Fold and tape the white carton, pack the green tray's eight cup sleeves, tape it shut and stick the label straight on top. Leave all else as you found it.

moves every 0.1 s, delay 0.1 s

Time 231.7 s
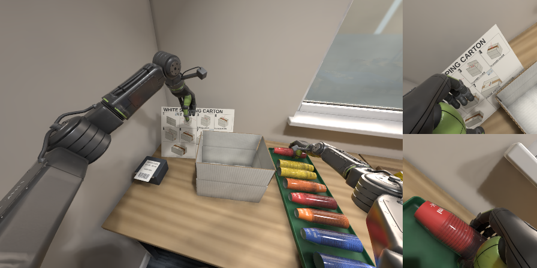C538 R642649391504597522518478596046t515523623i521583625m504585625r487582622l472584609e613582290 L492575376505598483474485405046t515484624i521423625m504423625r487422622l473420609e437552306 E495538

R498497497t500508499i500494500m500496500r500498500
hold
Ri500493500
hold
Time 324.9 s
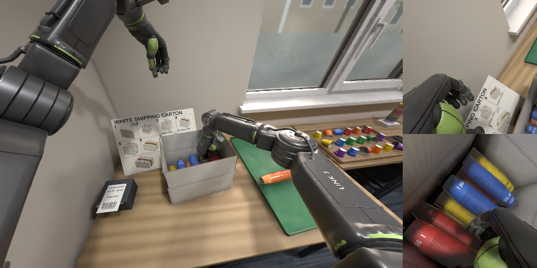C538 R519626365549586514417550476059t515510624i521583625m504584625r488584622l472586609e568565316 L469531375499600496473496404046t515484624i521423625m504423625r487422622l473420609e436527299 E495538

R501447499e499472500
R500445499e495471500
R502445499500501500500t500496500i500504500m500504500r500504500l501502500
R514449497501507502500
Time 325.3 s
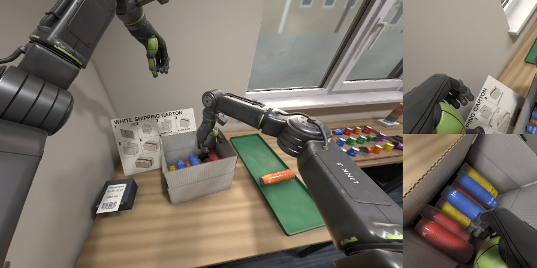C538 R519603365548586514417550476059t515510624i521583625m504584625r488584622l472586609e568552316 L468531375499600496473496404046t515484624i521423625m504423625r487422622l473420609e436527299 E495538

R528453496502515505500m500503500
R537459496502520506500l500501500
R540465497502522506500l499502500
R542475497502523506500e538490486
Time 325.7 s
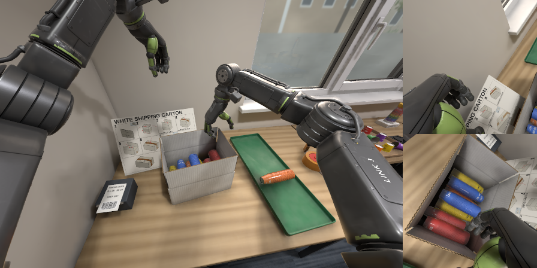C538 R531583364544590506410544498066t514506624i521587625m504587625r488588622l473588609e583545312 L469531375499600496473496404046t515484624i521423625m504423625r487422622l473420609e436526299 E495538

R542485497501524506500
R543496496501525505500
R543505496501525505500
R543514495501524505500
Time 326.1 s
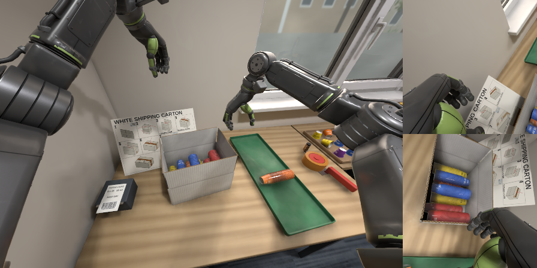C538 R550579362535593493412536532066t514506624i521587625m504587625r488588622l472590609e601546303 L468531375499600496473496404046t515484624i521423625m504423625r487422622l473420609e435527299 E495538

R543521494501523504500
R542526492501522503500
R540529491501522503500e531513472
R538532490501521503500
